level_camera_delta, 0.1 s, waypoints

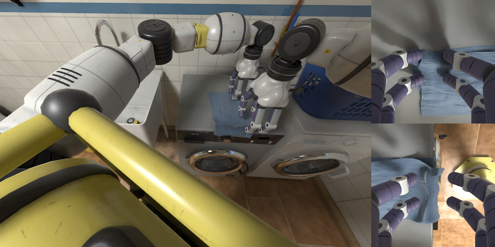R 311 456 382, 0 100 -1, -4 -1 -100, 60, tips 29 -43 235, 29 43 235, -29 43 235, -29 -43 234. L 339 520 674, 0 100 -1, -3 -1 -100, 41, tips 29 32 235, 29 -34 234, -29 -32 234, -29 35 235. Camera 1395, 0 78 63, 100 0 0

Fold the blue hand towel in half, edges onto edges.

R500500500500499500499t500500500i500500500m500500500r500500500 L500500501500500499501t500500500i500500499m500498500r500498499
